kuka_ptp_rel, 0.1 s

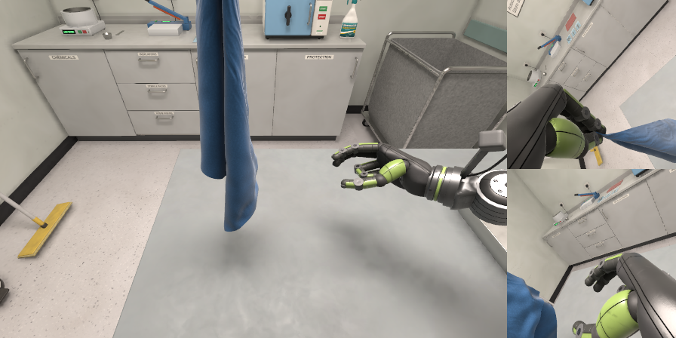R joints 90 81 -101 121 149 -12 11, 450 -173 1030, 2 95 -31, 100 -1 1, 49, tips 15 15 124, 24 79 125, 6 79 125, -10 40 66, -22 39 59. L joints 147 2 -91 49 96 -111 37, 439 41 1377, 0 26 -96, -100 1 0, 0, tips 15 -42 125, 25 -47 125, 6 -48 125, -10 -43 56, -22 -42 51. Torso joints 370. Base. Head 0 42. Camera 105 -2 1345, 74 0 -67, 0 -100 0

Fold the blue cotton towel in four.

L: GRIP(0.5)
